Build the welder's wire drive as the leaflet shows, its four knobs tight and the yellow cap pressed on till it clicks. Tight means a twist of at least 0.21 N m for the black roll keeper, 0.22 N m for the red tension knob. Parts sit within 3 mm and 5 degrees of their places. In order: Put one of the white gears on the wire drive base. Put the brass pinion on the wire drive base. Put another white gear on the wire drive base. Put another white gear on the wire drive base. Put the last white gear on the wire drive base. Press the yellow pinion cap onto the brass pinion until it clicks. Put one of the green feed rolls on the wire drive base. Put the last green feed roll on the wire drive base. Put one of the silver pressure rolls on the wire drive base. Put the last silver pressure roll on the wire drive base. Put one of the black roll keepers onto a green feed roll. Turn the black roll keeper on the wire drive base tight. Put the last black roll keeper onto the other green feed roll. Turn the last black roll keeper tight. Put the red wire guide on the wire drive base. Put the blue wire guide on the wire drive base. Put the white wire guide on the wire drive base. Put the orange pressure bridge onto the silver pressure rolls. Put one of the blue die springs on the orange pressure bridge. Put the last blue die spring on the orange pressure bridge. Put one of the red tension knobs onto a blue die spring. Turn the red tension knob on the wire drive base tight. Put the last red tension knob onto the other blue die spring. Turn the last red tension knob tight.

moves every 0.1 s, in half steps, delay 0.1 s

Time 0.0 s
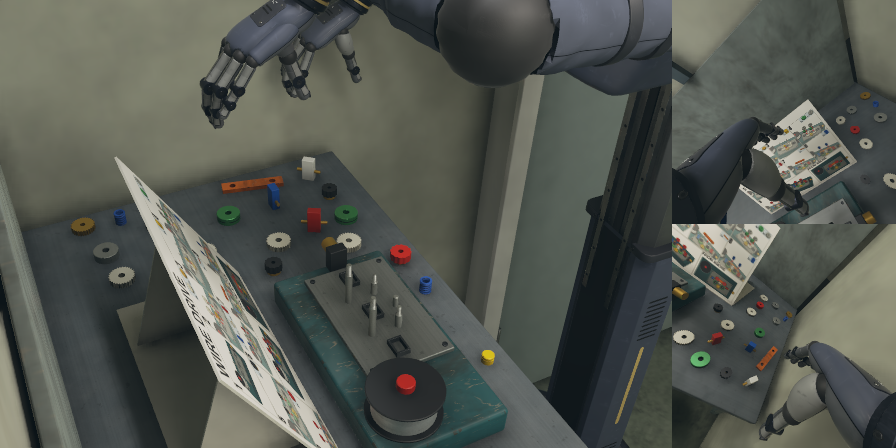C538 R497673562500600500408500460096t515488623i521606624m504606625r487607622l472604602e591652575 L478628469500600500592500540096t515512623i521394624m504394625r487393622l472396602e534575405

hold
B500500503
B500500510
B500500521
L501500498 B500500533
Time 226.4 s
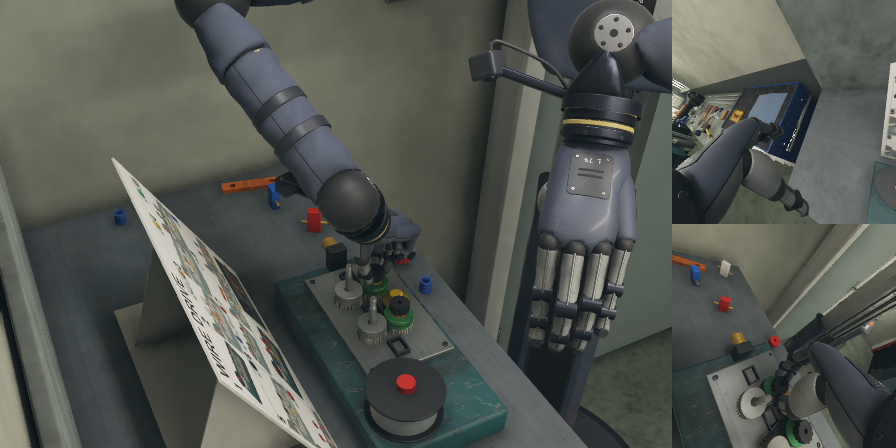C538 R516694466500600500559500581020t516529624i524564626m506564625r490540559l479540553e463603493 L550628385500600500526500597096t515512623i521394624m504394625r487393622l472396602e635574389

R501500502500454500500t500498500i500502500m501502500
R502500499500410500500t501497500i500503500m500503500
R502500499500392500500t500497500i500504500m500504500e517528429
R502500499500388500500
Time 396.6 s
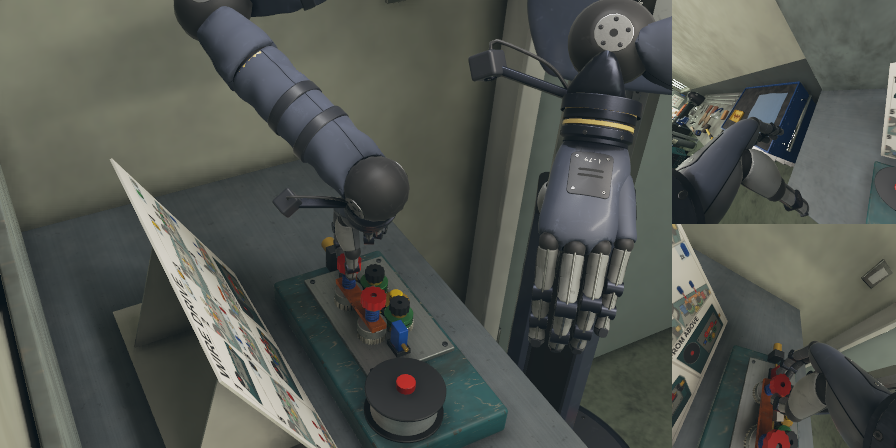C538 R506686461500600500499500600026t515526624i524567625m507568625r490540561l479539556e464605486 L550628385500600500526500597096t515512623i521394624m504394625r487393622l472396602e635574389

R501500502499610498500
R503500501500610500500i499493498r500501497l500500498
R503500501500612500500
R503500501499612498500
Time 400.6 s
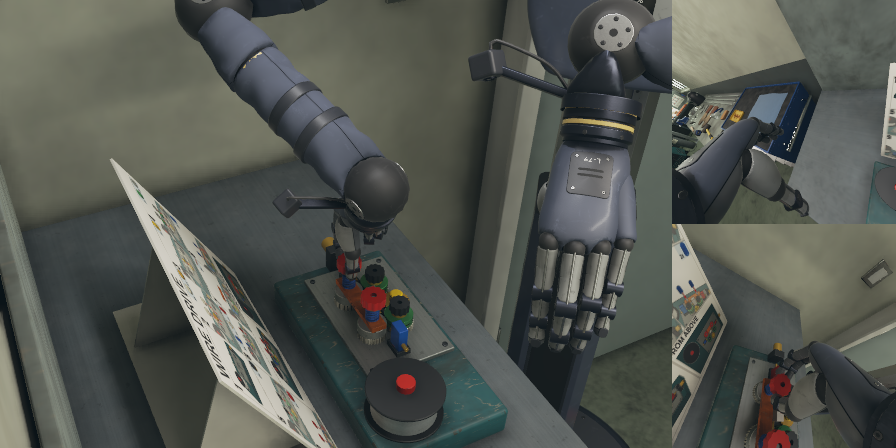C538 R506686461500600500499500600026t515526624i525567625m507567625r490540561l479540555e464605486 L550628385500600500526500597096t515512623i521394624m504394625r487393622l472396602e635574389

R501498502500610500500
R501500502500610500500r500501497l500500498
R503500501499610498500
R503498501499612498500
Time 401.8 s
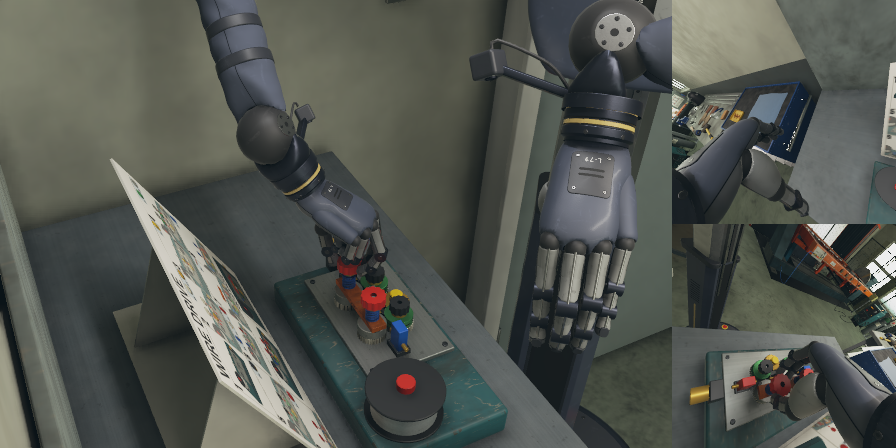C538 R506686461500600501597500475026t515526624i524567625m506567625r490543556l478542551e461584517 L550628385500600500526500597096t515512623i521394624m504394625r487393622l472396602e635574389

hold
hold
R504498499
hold
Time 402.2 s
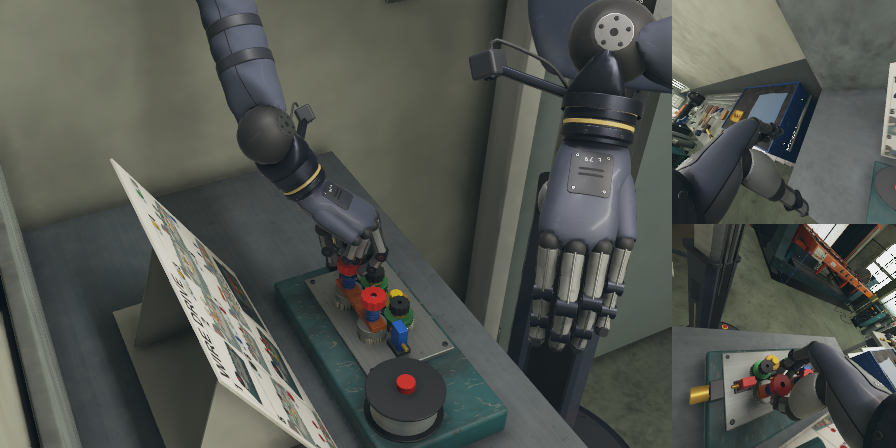C538 R506686461500600501597500475026t515526625i524567625m506567625r490543555l478542551e461584517 L550628385500600500526500597096t515512623i521394624m504394625r487393622l472396602e635574389

hold
Rt501516496m500492498
Rt501514496m500493498
Rt500507498i499497499m500497499
R502498499499498498500t500501500i500501500m500500499
R502498499499472498500t500499500i500502500m500502500
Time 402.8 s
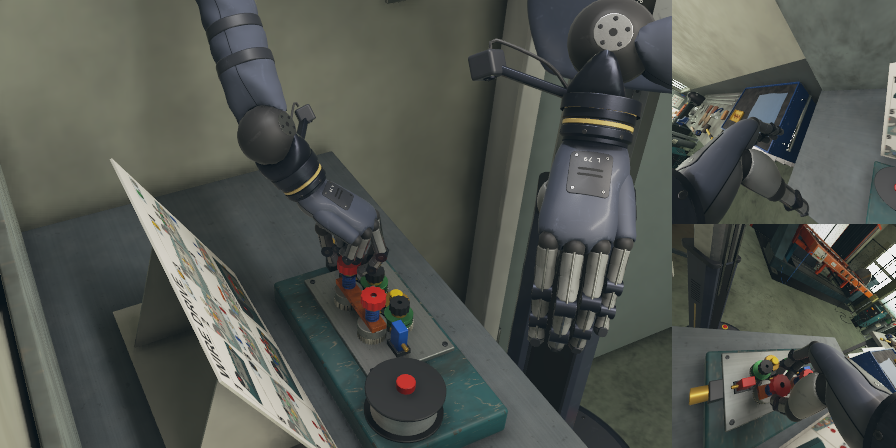C538 R507686461500600500597500475027t515524624i524567625m506567625r490543555l478542551e461584517 L550628385500600500526500597096t515512623i521394624m504394625r487393622l472396602e635574389

R502500499500430500500t500498500i500503500m500503500
R502500499500400500500t499497500i500504500m500504500
R499500498500388500500t499498500i500502500e497552432
R499500498501386502500t499499500i500501500m500502500
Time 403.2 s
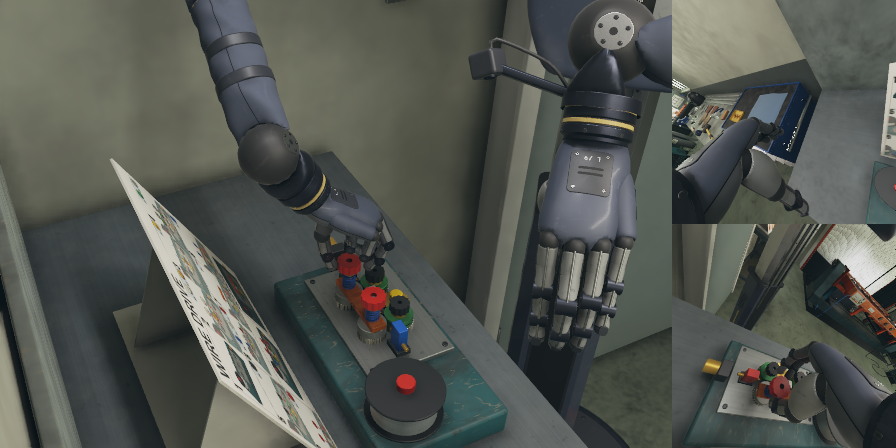C538 R507686461501600500596499528035t515521625i524571625m506571625r490543555l478542551e461590511 L550628385500600500526500597096t515512623i521394624m504394625r487393622l472396602e635574389

R499500498501388502500
R501500502501388502500m500501500r500498504l500498504
R499500503501388502500i500501500r500499503l500499503
R498500501501386502500r500498507l501498506
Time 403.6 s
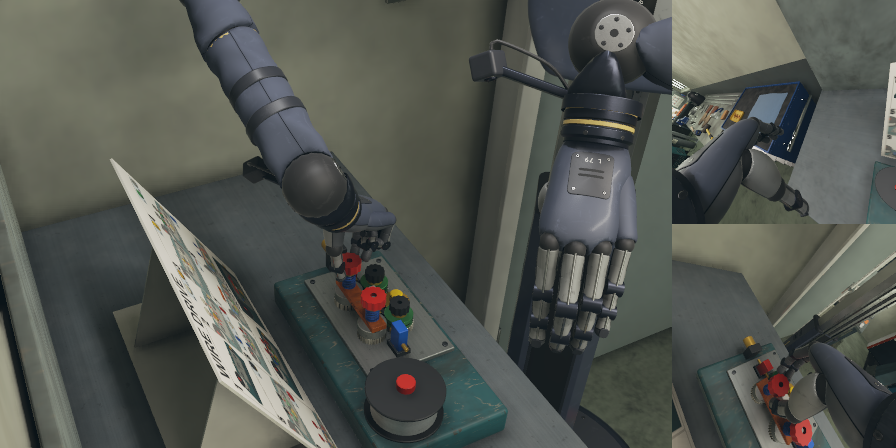C538 R507686461501600499545500589036t515520625i524571625m506572625r490542558l478541553e462600496 L550628385500600500526500597096t515512623i521394624m504394625r487393622l472396602e635574389

R500500500501386502500t500501499r500499504
R500500500501388502500l500500503
R500500500501388502500t500501500r500500502l500500502e512514459
R500500500501388502500r500500502l500500502
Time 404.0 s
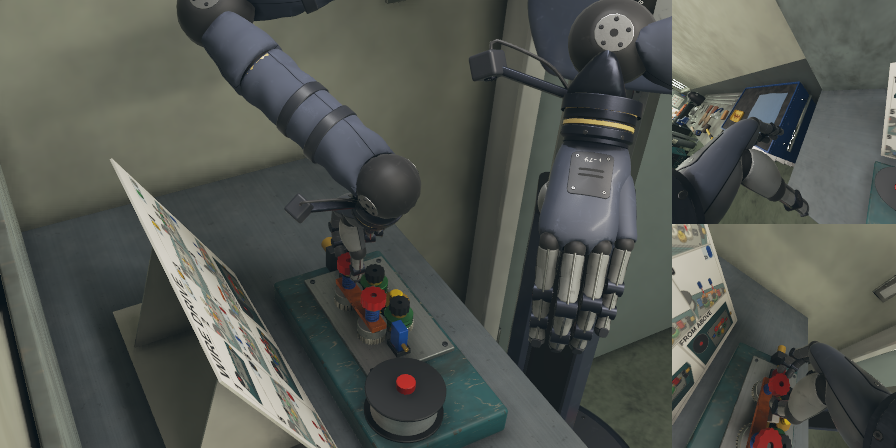C538 R507686461501600500465500594036t515521624i524572625m506572625r490540562l478540557e465606486 L550628385500600500526500597096t515512623i521394624m504394625r487393622l472396602e635574389

R500500500499388503500r500500502
R500500500498388501500t500505500i500496500m500495500r500500502l501499501
R501498502500388500500r500500502
R501498502501414502500t500505500i500496500m500495500
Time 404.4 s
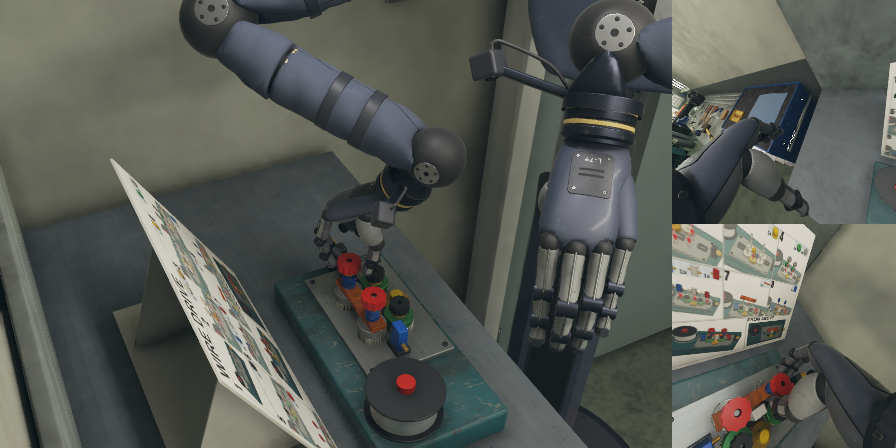C538 R507686461501600500408501538032t515524625i524570625m506570625r490540565l479539559e466607482 L550628385500600500526500597096t515512623i521394624m504394625r487393622l472396602e635574389

R500500500499458503500t500505500i500501500m500501500
R500500500498516501500t500503499i499499500m500498499
R500500500500568500500t501511497i499495499m500495498r500500498l500501498e507508484
R500502500502600499500t502518495i499491498m500490497r500500497l500500497
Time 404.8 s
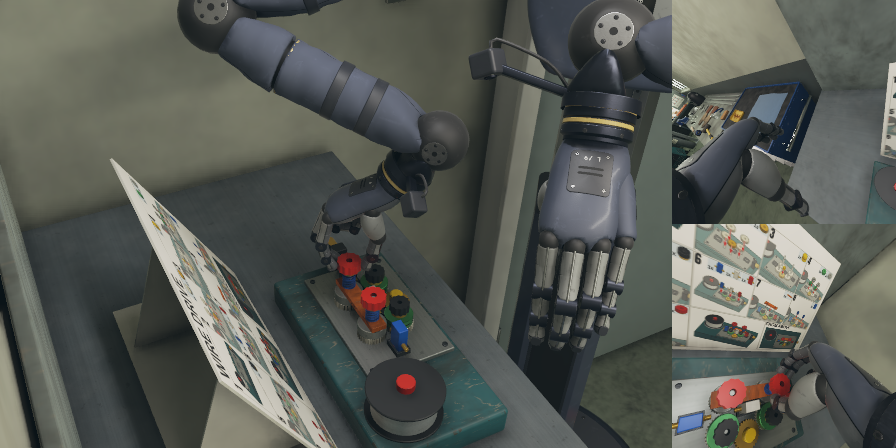C538 R507686461500600500403500524029t515526625i524570625m506569625r490540566l479539559e465606483 L550628385500600500526500597096t515512623i521394624m504394625r487393622l472396602e635574389

R499500498500612500500t503519494i499490498
R499500498500614500500t503519495i499490498m500490497r500500497l501500497
R498500501500614500500r500500497
R498500501500614500500l501501498
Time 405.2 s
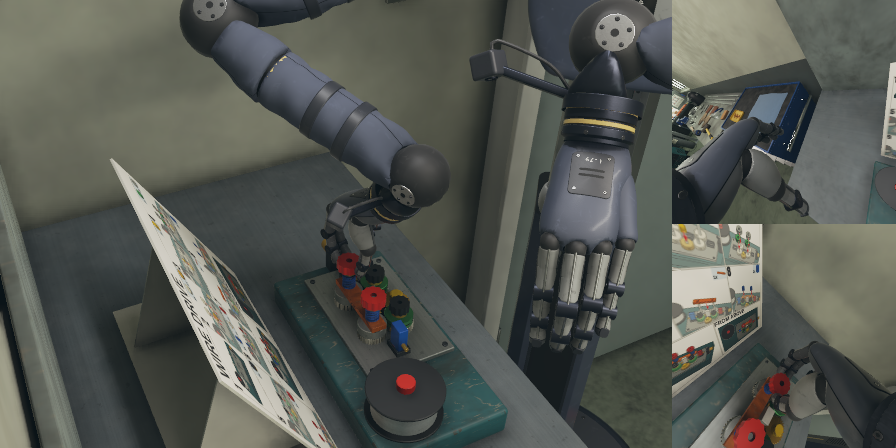C538 R507686461500600500449500586026t514527624i524569625m506568625r490540562l479539556e466608482 L550628385500600500526500597096t515512623i521394624m504394625r487393622l472396602e635574389

R500500500499612498500t504519494r500500497l500500498
R500500500499612498500e484470547
R499500503499614498500t504520494r500501497l500500498
R499500503500614500500
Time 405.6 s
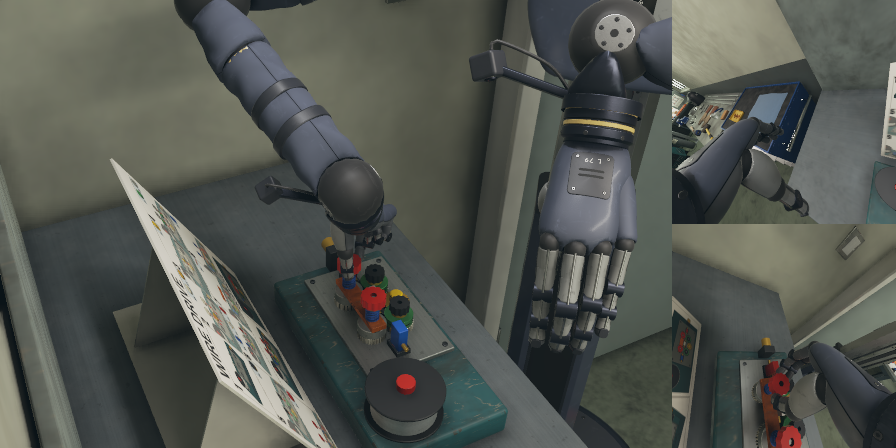C538 R507686461500600500528500596026t515527624i524568625m506567625r491540559l479539553e463604490 L550628385500600500526500597096t515512623i521394624m504394625r487393622l472396602e635574389

R501500502500612500500
R501500504499612498500m499492497r499501499l500501499
R501500504499614498500
R501500504499614498500
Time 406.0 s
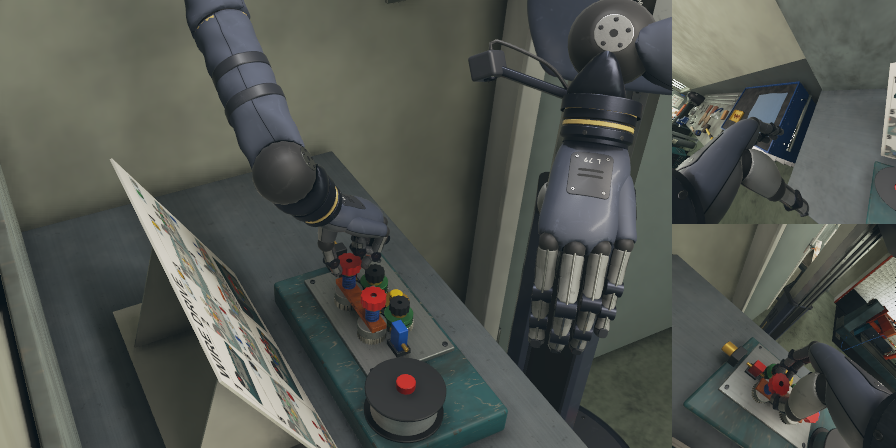C538 R507686461500600500590500544026t515526624i524568625m506566625r490541557l479540552e461596504 L550628385500600500526500597096t515512623i521394624m504394625r487393622l472396602e635574389

R503500503500612500500r500501499l500501499
R503498503500588500500
R503498503499544498500
hold
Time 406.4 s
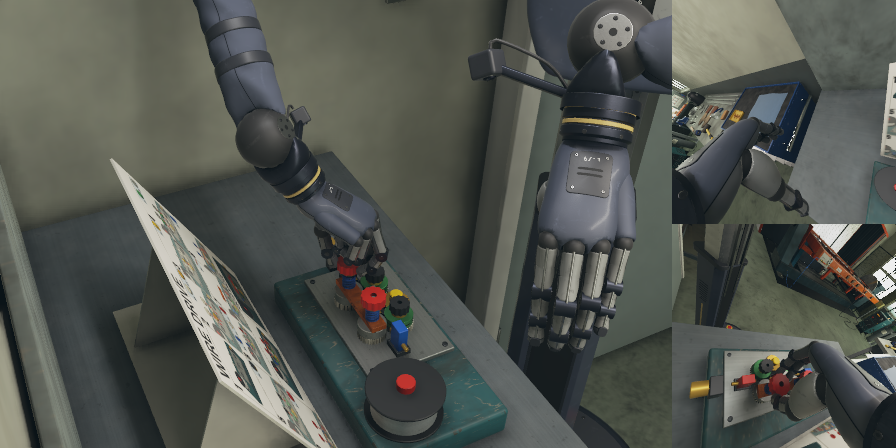C538 R506686461500600501598501481026t515526624i524568625m506566625r490542556l478541551e461585516 L550628385500600500526500597096t515512623i521394624m504394625r487393622l472396602e635574389

R503500503500502500500
hold
hold
R505500502500498500500t502510498i499495499m500496499
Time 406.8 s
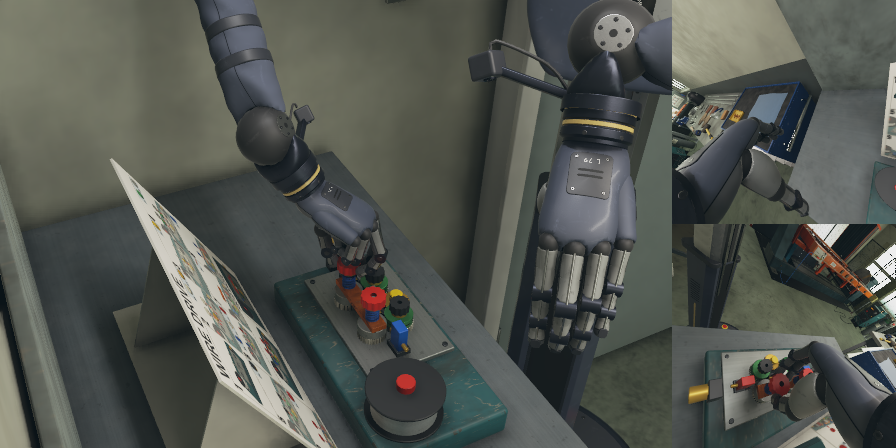C538 R506686461500600500597500475026t515526624i524568625m506566625r490542556l478541551e461584517 L550628385500600500526500597096t515512623i521394624m504394625r487393622l472396602e635574389

R505500502500490500500t501500500i500500501m500499500
R505500502500452500500t500499500i500502500m500502500
R503500503500412500500t500498500i500503500m500503500
R503500501500392500500t500498500i500504500m500504500
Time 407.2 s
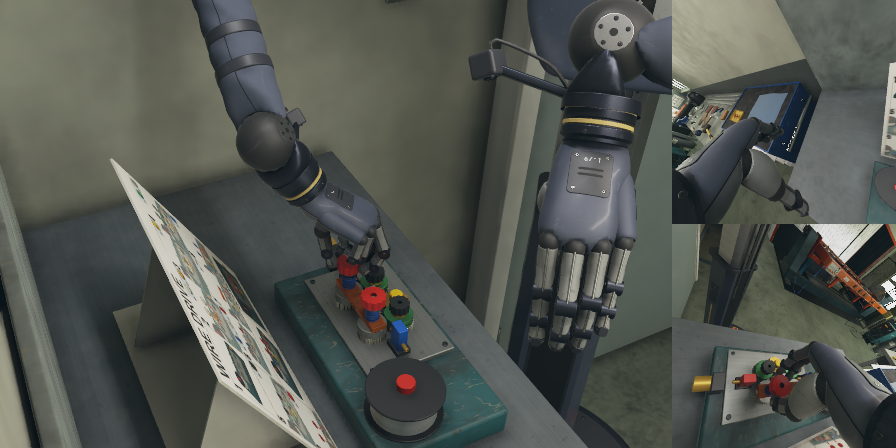C538 R507686461500600500600500498030t515523625i524569626m506568625r490542556l478541551e461586515 L550628385500600500526500597096t515512623i521394624m504394625r487393622l472396602e635574389

R501500497500388500500i500503500m500503500e500554429
R500500496500386500500
R499498498501386502500t499500499
R500500500501386502500
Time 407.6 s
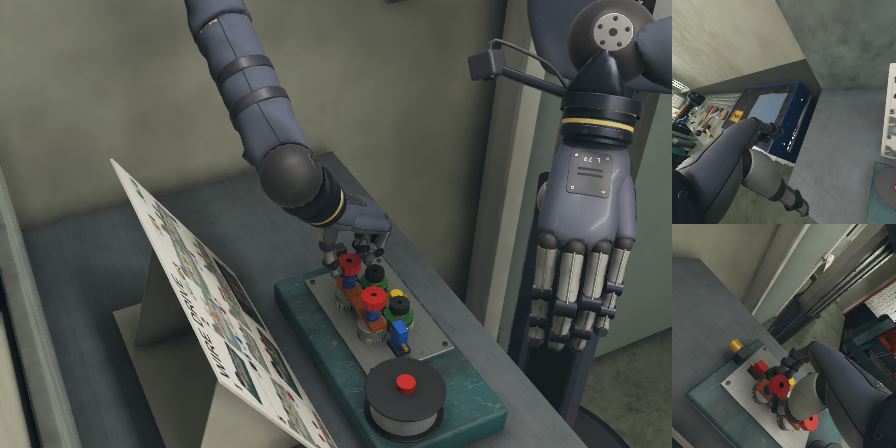C538 R507686461501600499570500571035t515521625i524572626m506571625r490542556l478541551e461597502 L550628385500600500526500597096t515512623i521394624m504394625r487393622l472396602e635574389

R500500500501388502500m500501500r500498503l501498502
R500500500501388502500r500498506l500498505
R500500500501386502500r500500505e513522445
R500500500501386502500t500500501r500500503
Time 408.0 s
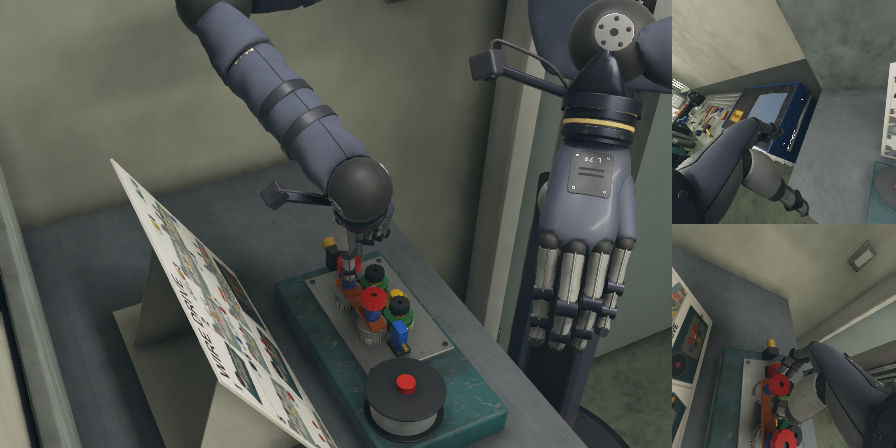C538 R507686461501600499496501600036t515521624i524573626m506572625r490540560l478539554e464605490 L550628385500600500526500597096t515512623i521394624m504394625r487393622l472396602e635574389

R501498497501388502500r500500502l501500502
R502498499501388502500r500500502
R501500502501386502500t500504500i500495500m501497500r500500504l501500504
R501500502500388500500t500506500i500494500m501496501l500500503
